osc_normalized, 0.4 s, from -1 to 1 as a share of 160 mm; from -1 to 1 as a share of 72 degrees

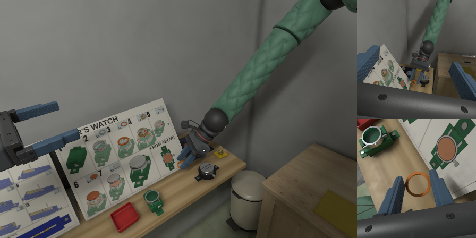R 682 3 72, 12 67 -73, 98 -18 0, 40. L 578 289 412, 33 -94 -7, -93 -31 -20, 110. Camera 162 190 588, 81 -30 -51, -41 -91 -11

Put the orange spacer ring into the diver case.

[-0.262, 0.492, 0.004, 0.000, 0.000, 0.000, 0.34, -0.001, 0.002, 0.000, 0.000, 0.000, 0.000, -1.00]
